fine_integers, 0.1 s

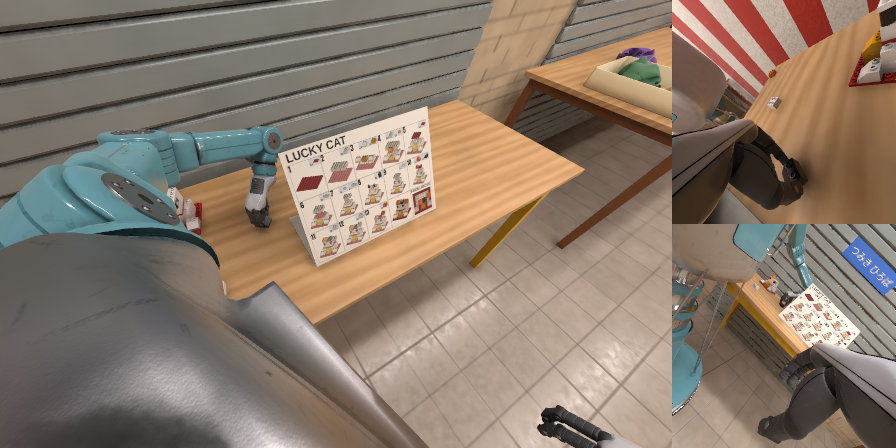R 343 -230 80, 3 17 -98, 17 97 17, 60, tips 15 10 125, 21 84 126, 4 85 125. L 294 525 29, 0 1 -100, 82 57 1, 16, tips 15 -25 124, 15 -67 125, 7 -44 71. Base. Head 45 52. Camera 125 53 585, 43 43 -79, 71 -71 0
34318,-22965,7972,2702,31005,2707,5961,1515,955,12460,2115,8365,12564,405,8466,12539,29420,52545,2872,-14477,-27828,-209,1555,1526,-2480,12394,1528,-6680,12511,669,-4390,7068,0,0,0,7856,9085

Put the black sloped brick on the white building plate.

34318,-22972,7970,2702,31005,2706,5958,1467,945,12461,2112,8385,12565,405,8480,12539,31296,53262,4316,-12274,-28313,-2211,90,1605,-3421,12208,1629,-5778,12311,669,-4389,6767,1,0,1,7850,9085
